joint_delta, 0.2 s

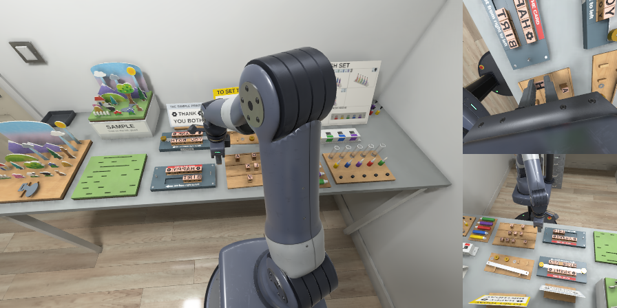R joints -22 33 92 0 55 112, 461 165 103, 0 0 -100, 100 1 0, 19. Torso joints 486. Base. Camera 16 148 685, 62 -5 -78, -7 -100 0

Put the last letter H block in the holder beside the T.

R433515478500508573481
